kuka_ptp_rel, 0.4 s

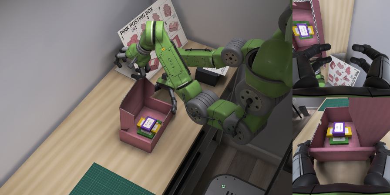R joints 4 13 37 16 94 -103 7, 518 -6 51, -6 88 -47, 100 6 0, 126, tips 19 -79 142, 18 81 141, -18 82 141, -18 -81 142. L joints -17 6 52 75 41 -135 -114, 609 83 308, 47 3 -88, 88 6 47, 47, tips 18 32 131, 18 -31 131, -18 -32 131, -18 32 131. Torso joints 787. Base. Camera 13 943 1287, 34 -58 -74, -86 -51 0

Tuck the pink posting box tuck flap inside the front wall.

R: SET_index({index_x 0.0, index_y 1.3, index_z -0.1})
L: PTP_REL {A1 -0.02, A2 -2.34, A3 -0.87, A4 1.44, A5 -0.78, A6 1.48, A7 -0.71}
L: GRIP(47.7)
